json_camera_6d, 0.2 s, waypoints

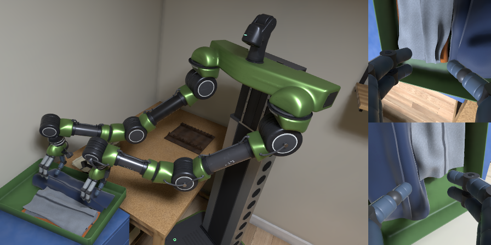R -582 223 1079, -29 95 11, -29 2 -96, 45, tips 0 -32 145, 12 30 147, -12 31 147. L -375 297 1007, -34 92 20, 31 -10 95, 45, tips 0 31 145, 12 -30 147, -12 -30 147. Base. Camera 939, 13 -84 -52
{"right": {"position": [-0.582, 0.223, 1.079], "rotation": [0.912, 0.309, -0.268, -0.289, 0.022, -0.957], "gripper": 0.045, "thumb": [0.000, -0.032, 0.145], "index": [0.012, 0.030, 0.147], "middle": [-0.012, 0.031, 0.147]}, "left": {"position": [-0.375, 0.297, 1.007], "rotation": [-0.889, -0.382, 0.251, 0.309, -0.098, 0.946], "gripper": 0.045, "thumb": [0.000, 0.031, 0.145], "index": [0.012, -0.030, 0.147], "middle": [-0.012, -0.030, 0.147]}, "base": [0.000, 0.000, 0.000]}

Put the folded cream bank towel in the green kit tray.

{"right": {"position": [-0.581, 0.214, 1.073], "rotation": [0.912, 0.310, -0.268, -0.289, 0.022, -0.957], "gripper": 0.046, "thumb": [0.000, -0.032, 0.145], "index": [0.012, 0.030, 0.147], "middle": [-0.012, 0.031, 0.147]}, "left": {"position": [-0.374, 0.288, 1.001], "rotation": [-0.889, -0.382, 0.251, 0.309, -0.098, 0.946], "gripper": 0.045, "thumb": [0.000, 0.032, 0.146], "index": [0.012, -0.031, 0.147], "middle": [-0.012, -0.031, 0.146]}, "base": [0.000, 0.000, 0.000]}
